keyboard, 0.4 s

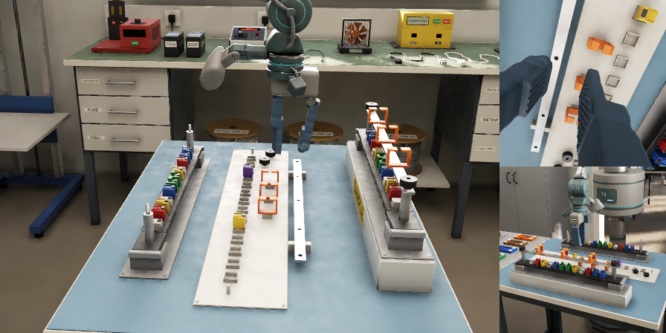R 63 364 1001, -2 100 0, -100 -2 7, 30. Base. Camera 504, 0 38 93, 100 -1 0

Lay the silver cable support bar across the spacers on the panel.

> d23 f73 w17
